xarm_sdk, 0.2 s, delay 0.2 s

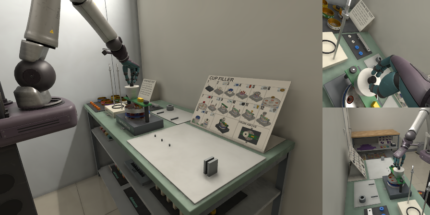R 525 135 254, 2 0 -100, 95 31 2, 23, tips 15 26 124, 24 63 125, 6 65 125, -10 43 56, -22 42 51. Base. Camera -37 -737 382, 64 71 -28, 73 -68 -5
arm.set_servo_cartesian([524.7, 135.1, 253.8, 178.8, 0.4, 107.8])
arm.set_gripper_position(206)
arm.move_thumb(14.9, 26.0, 124.5)
arm.move_index(24.4, 63.2, 125.5)
arm.move_middle(6.4, 65.3, 125.4)
arm.move_ring(-10.0, 42.9, 55.8)
arm.move_little(-22.0, 42.2, 50.8)
base.move(0.0, 0.0, 0.0)

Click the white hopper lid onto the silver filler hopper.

arm.set_servo_cartesian([480.0, 121.6, 310.3, 179.2, 0.3, 107.7])
arm.set_gripper_position(446)
arm.move_thumb(15.2, 14.3, 124.5)
arm.move_index(23.4, 80.0, 125.5)
arm.move_middle(6.4, 79.3, 125.0)
arm.move_ring(-10.0, 40.4, 63.6)
arm.move_little(-21.6, 40.0, 55.3)
